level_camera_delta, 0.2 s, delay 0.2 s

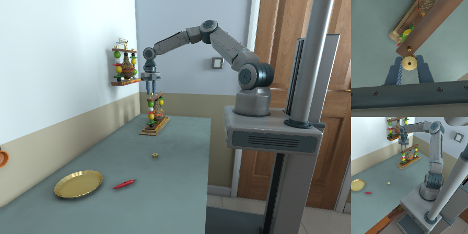R -148 175 1124, 0 100 0, 83 0 56, 25. Base. Camera 434, 0 28 96, 100 -1 0

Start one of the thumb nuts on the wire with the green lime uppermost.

R494508510500500500490 B500500500
